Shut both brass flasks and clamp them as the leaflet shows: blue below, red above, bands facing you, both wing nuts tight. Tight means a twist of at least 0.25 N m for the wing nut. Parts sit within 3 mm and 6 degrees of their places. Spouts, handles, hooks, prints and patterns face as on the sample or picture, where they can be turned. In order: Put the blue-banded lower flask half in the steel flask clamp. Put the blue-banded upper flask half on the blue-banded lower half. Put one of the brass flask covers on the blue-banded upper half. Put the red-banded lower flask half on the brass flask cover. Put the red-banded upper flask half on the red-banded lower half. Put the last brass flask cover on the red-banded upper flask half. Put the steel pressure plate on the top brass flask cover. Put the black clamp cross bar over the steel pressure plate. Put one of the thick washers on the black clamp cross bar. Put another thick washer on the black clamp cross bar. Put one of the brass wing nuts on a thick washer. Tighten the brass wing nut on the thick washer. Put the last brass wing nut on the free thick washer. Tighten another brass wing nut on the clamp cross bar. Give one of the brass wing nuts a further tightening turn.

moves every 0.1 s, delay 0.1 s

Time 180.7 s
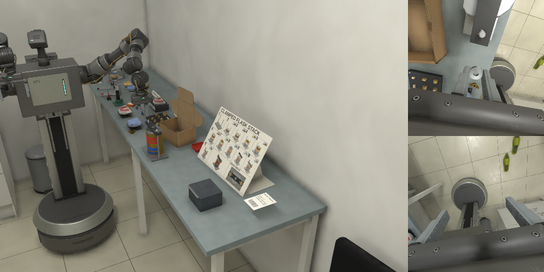C528 R265680691500600500411500455110e203615678 L419720725500600500411500454023e408629783

L511481482e495500483
L506490491e499502490
hold
hold
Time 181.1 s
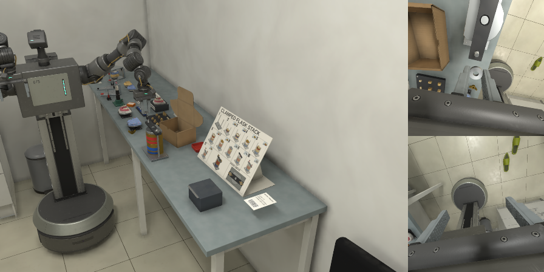C528 R265680691500600500411500455110e203615678 L423712717500600500411500454023e406629776

hold
hold
L506505491
L511511485
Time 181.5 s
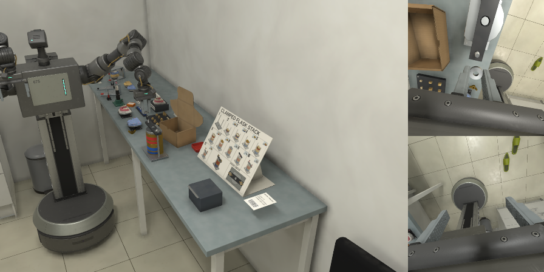C528 R265680691500600500411500455110e203615678 L423712717500600500411500454023e406629776

L510517486
L505519493
L501513499
hold
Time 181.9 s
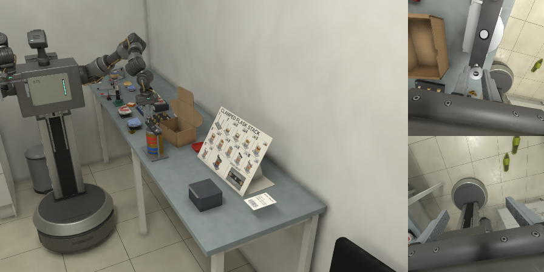C528 R265680690500600500411500455110e203615678 L427718712500600500411500454023e407632770

hold
hold
hold
hold
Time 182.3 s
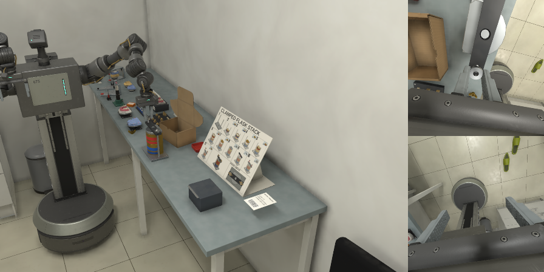C528 R265679691500600500411500455110e203615678 L427719712500600500411500454023e407633771

hold
L500500500
L500501500
L500503499
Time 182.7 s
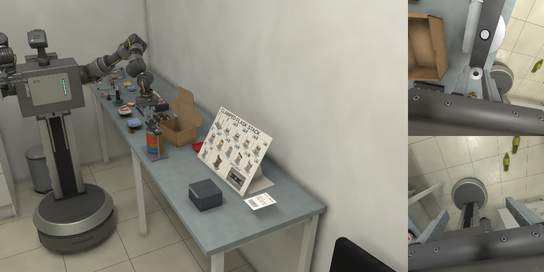C528 R265680691500600500411500455110e203615678 L427719712500600500411500454023e407633771

L500505500
L500506500
L500506500
L500506500
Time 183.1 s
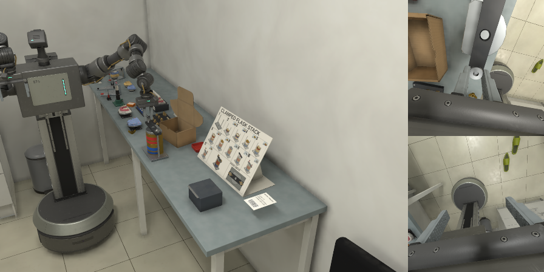C528 R265680691500600500411500455110e203615678 L427720712500600500411500454023e408634770

L500506500
L500506500
L500505500
L500503500
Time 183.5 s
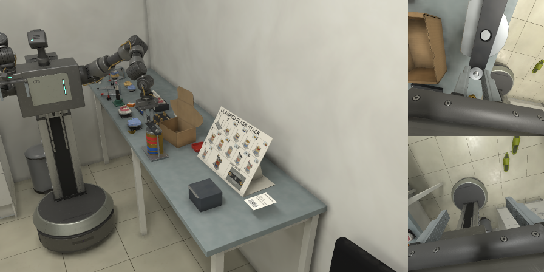C528 R265680691500600500411500455110e203615678 L427723712500600500411500454023e409635770

hold
hold
L500501500500500500513
hold
hold
